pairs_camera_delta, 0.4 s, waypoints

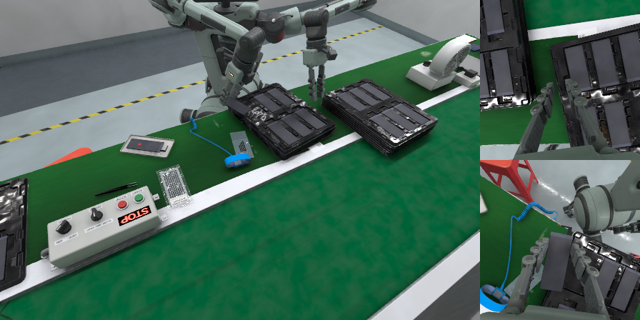R -38 -225 892, -29 43 86, 67 -55 50, 47. L 283 -243 915, 18 83 53, -82 42 -39, 24. Camera 631, 2 -65 -76

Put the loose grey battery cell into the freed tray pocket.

R: position x=+71 y=-24 z=+38 rotation rx=-0.3 ry=+7.6 rz=+8.6 grip=-9 | L: position x=+1 y=+6 z=+9
